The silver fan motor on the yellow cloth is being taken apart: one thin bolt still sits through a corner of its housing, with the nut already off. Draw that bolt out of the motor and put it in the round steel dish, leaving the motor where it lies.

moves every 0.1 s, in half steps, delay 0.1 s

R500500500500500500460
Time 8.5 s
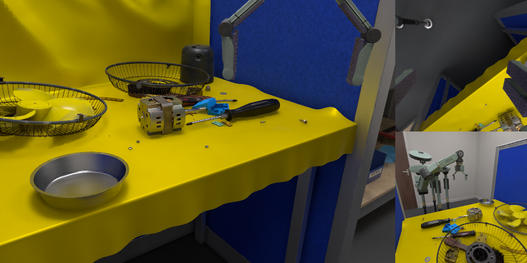C522 R526520347499600500401499514120e594502389

R487500523504506505460
R464502558508516512460
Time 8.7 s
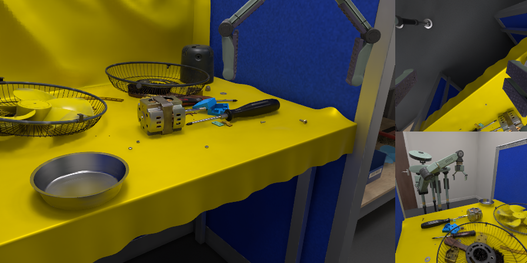C522 R525520348498600501401498516114e595501389

R449504582511522515460
R445506589513524519460
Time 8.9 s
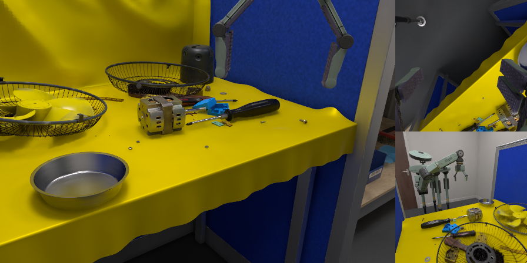C522 R520520357493600505403492523098e596501390

R448508584513524519460
R451508581513524519460
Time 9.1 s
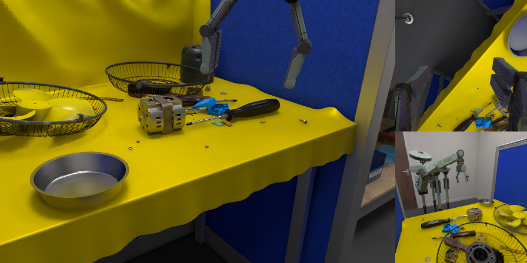C522 R515521366487599510406485531080e597502391

R450512579514524518460e502510512
R453512576515524520460e493524517
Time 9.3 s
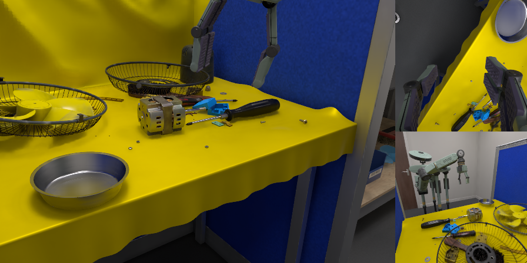C522 R509522374482597516411477538061e597502392

R454516572513524519468e493528517
R456516571513524519500e498520513
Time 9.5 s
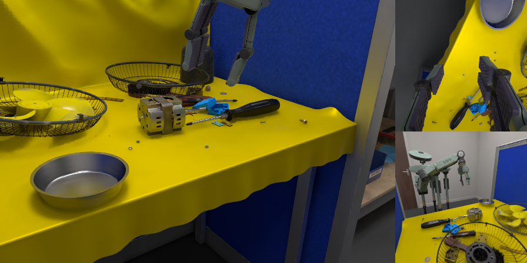C522 R504524382477595522416469545043e596506394

R458516566514522518500e499512509
R460518565515524520500e494524515
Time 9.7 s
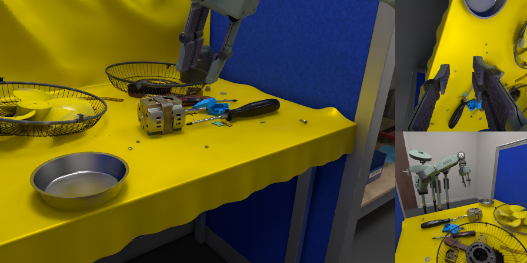C522 R500525389473592529422462550029e595507395

R463522560513524519500e490530516
R464522558513524519500e494524513
